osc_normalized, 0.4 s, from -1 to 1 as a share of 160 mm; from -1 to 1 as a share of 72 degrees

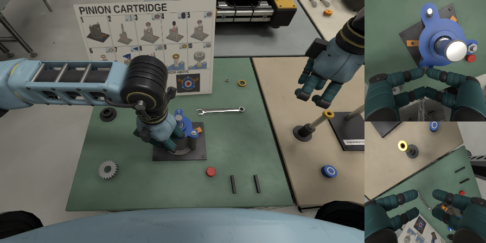R 371 -296 216, 1 1 -100, -86 51 0, 22, tips 19 -19 109, 19 19 109, -19 19 109, -19 -19 109. L 311 50 106, 0 0 -100, -45 -89 0, 3, tips 19 9 109, 19 -10 109, -19 -5 107, -19 5 107. Base. Camera 119 -3 543, 49 -1 -87, -3 -100 0

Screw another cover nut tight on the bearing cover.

[0.000, 0.000, 0.000, 0.000, 0.000, 0.000, 0.62, 0.000, 0.000, 0.000, 0.000, 0.000, 0.000, 0.000, 0.000, 0.000, 0.000, 0.000, 0.000, 0.079, 0.039, 0.002, -0.002, 0.002, -0.641, 1.00, 0.000, -0.009, -0.003, 0.000, 0.000, 0.000, 0.000, -0.002, 0.007, 0.000, 0.002, 0.007, 0.000, 0.000, 0.000]
